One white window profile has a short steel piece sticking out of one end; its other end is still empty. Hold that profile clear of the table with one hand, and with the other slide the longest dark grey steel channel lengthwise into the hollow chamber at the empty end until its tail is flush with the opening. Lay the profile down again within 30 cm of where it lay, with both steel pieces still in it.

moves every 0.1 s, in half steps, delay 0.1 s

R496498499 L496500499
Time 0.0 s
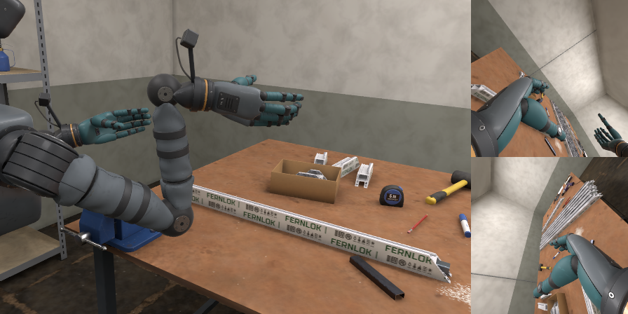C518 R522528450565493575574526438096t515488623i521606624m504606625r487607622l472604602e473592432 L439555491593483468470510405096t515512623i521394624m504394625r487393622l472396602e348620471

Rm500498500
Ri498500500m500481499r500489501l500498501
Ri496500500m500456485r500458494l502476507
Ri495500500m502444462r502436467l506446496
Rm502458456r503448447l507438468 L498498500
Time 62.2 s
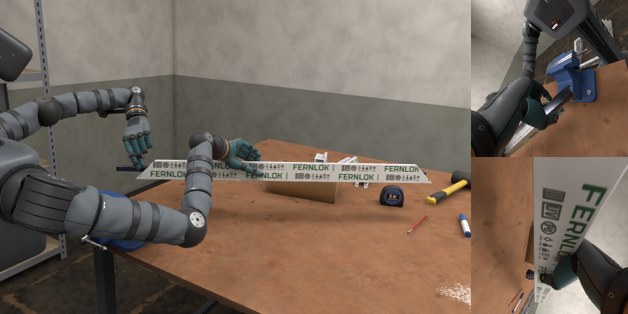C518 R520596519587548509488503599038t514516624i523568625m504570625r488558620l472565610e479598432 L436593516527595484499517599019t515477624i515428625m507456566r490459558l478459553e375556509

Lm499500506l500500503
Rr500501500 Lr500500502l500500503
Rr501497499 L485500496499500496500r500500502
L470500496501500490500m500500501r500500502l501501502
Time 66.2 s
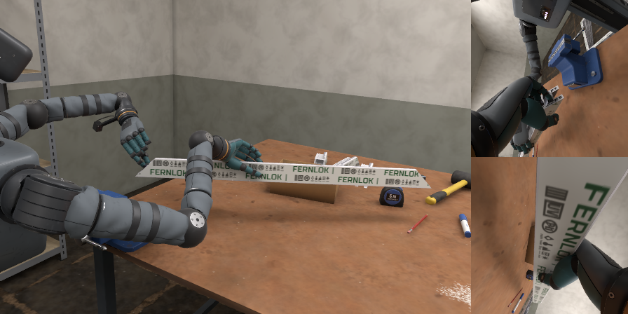C518 R519596519587548510487503599038t516516624i523569626m506570625r488560621l472565610e479598432 L439594522557581486501515599021t515478624i515427625m506456574r490460566l479461559e363560514

L499498496
Rr500499500 L480496497
L460494496
L445488496e452488508
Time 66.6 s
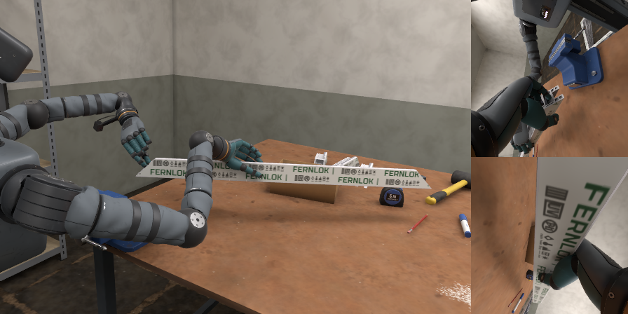C518 R520596519587548510487503599038t517516624i523569626m506570625r488560621l472565610e479598432 L438593522557581487501515599021t515478624i515427625m506456574r490460566l479461559e364560514

Rr500501500 L439484497
L443482498
L451486498
Rr500499500 L470492496
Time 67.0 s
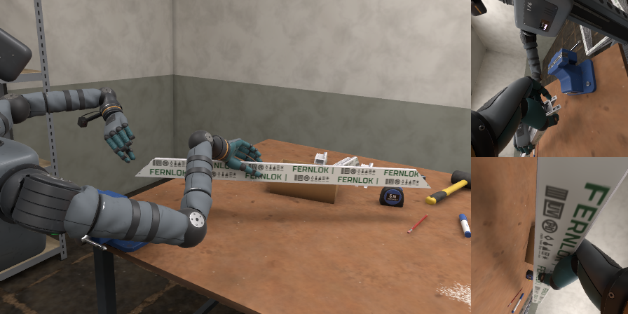C518 R519596519587548510487503599038t517516624i523569626m506570625r488561621l472565610e479598432 L426590522557581487501515599021t515478624i515427625m506456574r490460566l479461559e350557515

L488496497
hold
Rr500501500
hold
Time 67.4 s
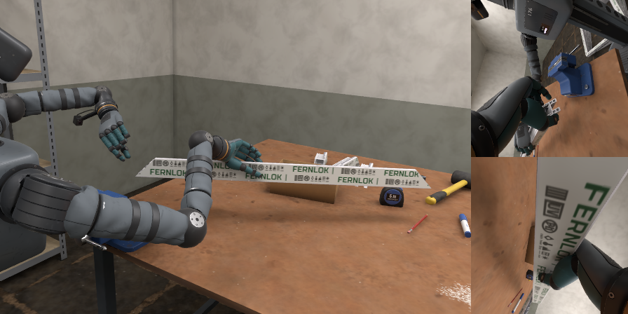C518 R519596520587548510488503599038t517516624i523569626m506570625r488560621l472565610e479598432 L424589522557581487501515599021t515478624i515427625m506456574r490460566l479461559e347556515

hold
R497496497501506496500 L482490497
R499498496503514495500i497474490r500498499 L465482499
R499500496503520495500 L450474502
R501502496503522495500 L444470502
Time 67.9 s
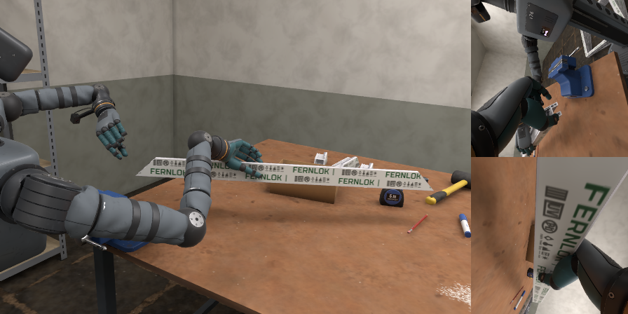C518 R520596519587548506492502600038t517516624i523569625m506570625r488561621l472565610e479598433 L421587522557581487501515599021t515478624i515427625m506456574r490460566l479461559e344555515

R500502498504524493500 L442466501
R501502496504524493500 L444468502
R501500496504524493500 L448470501
R503500497504524493500 L454474501
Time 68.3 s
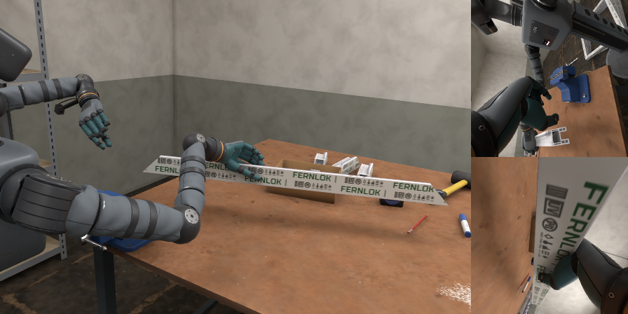C518 R521598518588547492510499599038t517516624i521569625m505569625r488559620l472565610e475599437 L409581523557581487501515599021t515478624i515427625m506456574r490460566l479461559e335554513

R503502497504524493500 L463480499
R503502495504524493500 L471484499
R503502495504524493500 L482490497
R503504495504524493500t497543485
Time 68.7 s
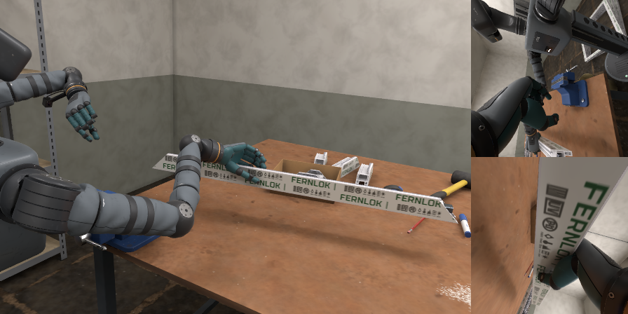C518 R522599518586546477528495596038t518516625i521569625m505569625r488559620l472565610e472598443 L400576523557581487501515599021t515478624i515427625m506456574r490460566l479461559e330553512

R503520495501522494500
R501538494501518494500
R501556496501512496500
R499566498
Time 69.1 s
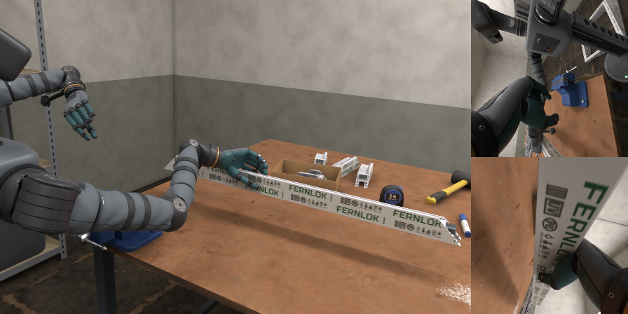C518 R523604517582546464544491590038t517516625i521569625m505569625r488559620l472565610e467598447 L400576523557581487501515599021t515478624i515427625m506456574r490460566l479461559e329553512

R497560497
R497548495
R499532496499498498500
R499522496500500500500
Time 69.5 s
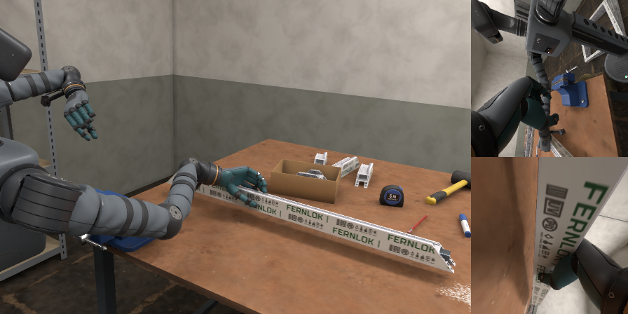C518 R523618517581546463546491589038t517516625i521569625m505569625r488559620l472565610e465603446 L400576523557581487501515599021t515478624i515427625m506456574r490460566l479461559e329553512

R499516498501500502500
R497514497503500505500
R499510496502502507500
R499508498502502507500
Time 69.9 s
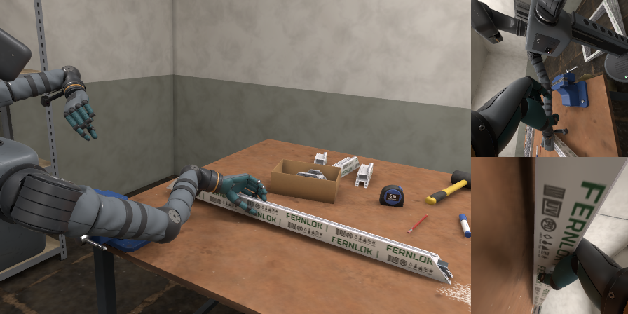C518 R523623517579550464546491588038t516516624i521569625m505569625r488559620l472565610e464604446 L400576523557581487501515599021t515478624i515427625m506456574r490460566l479461559e329553512

R499506498504502507500
R499504498506502508500
R499504496504504507500t500543485r500498500
R499502496502504507500
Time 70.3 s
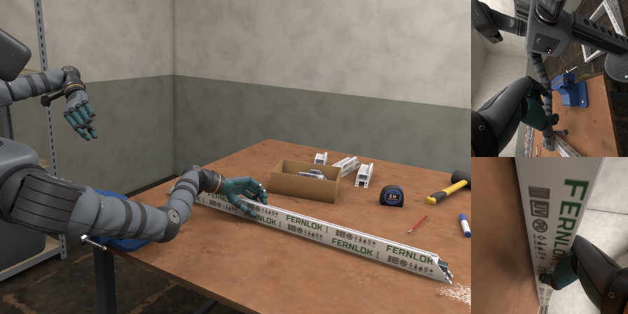C518 R523626517576555464548491587038t514516624i521568625m505570625r488560620l472565610e464604446 L400576523557581487501515599021t515478624i515427625m506456574r490460566l479461559e330553512

R497500495503502505500
hold
hold
hold
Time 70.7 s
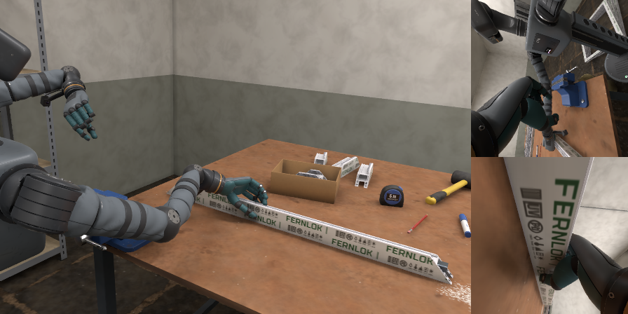C518 R523626517574557465549490587038t513516624i521568625m505570625r487560620l472565610e464604446 L400576523557581487501515599021t515478624i515427625m506456574r490460566l479461559e330553512

hold
hold
L501498496
hold
Rt502543485
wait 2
R499496498500500500500
hold
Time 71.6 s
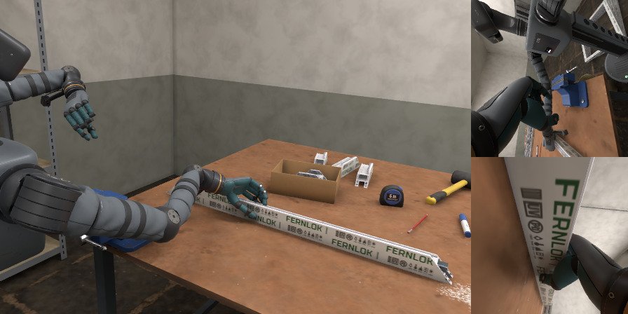C518 R523626517574557465549490587038t514516624i521568625m505570625r487560620l472565610e464604446 L400575523557581487501515599021t515478624i515427625m506456574r490460566l479461559e330553512

hold
hold
R499500496t501528494i500484495m500489496r501499500
R499502496501502504500t500505500i500497500m500498500r500499500
Rt500499500i500501500m500501500r500501500l500501500
